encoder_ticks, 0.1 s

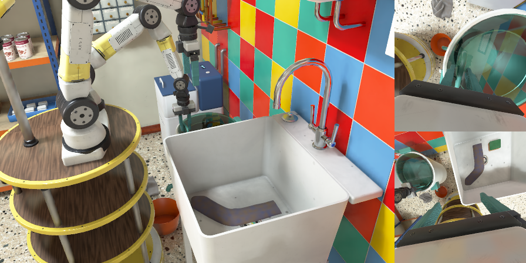R joints -12 8 0 107 -10 67 16, 501 -109 1112, 0 0 -100, 0 -100 0, 110. L joints 19 58 2 107 -41 16 -68, 544 269 660, 0 0 -100, 100 -1 0, 30. Camera 203 -1313 1648, 21 82 -53, 96 -28 -6
1912,2144,2050,3263,1936,2809,2232,110,2262,2711,2074,3261,1581,2229,1270,30

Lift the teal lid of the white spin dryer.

1912,2144,2050,3263,1936,2809,2232,110,2252,2712,2065,3263,1579,2224,1278,26
